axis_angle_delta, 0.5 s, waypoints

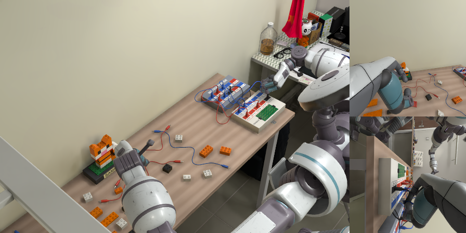R 644 -449 87, 69 48 -55, -50 86 11, 0, tips 25 44 133, 27 69 136, 9 56 79. L 638 399 277, 0 -58 -82, -100 1 0, 10, tips 24 -37 134, 26 -80 135, 8 -54 93. Camera -244 1157 1560, 50 -54 -68, -74 -67 -1

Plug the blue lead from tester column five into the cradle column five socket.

right position: 0.0 0.0 -1.0; rotation: -0.78 0.57 -0.24 0.3; thumb: 0.0 0.4 -0.2; index: 0.1 -0.5 -0.2; middle: 0.0 0.0 0.0
left position: 0.0 0.0 0.0; gripper: 1.0; thumb: 0.0 0.1 0.0; index: 0.0 0.0 0.0; middle: 0.0 0.0 0.0
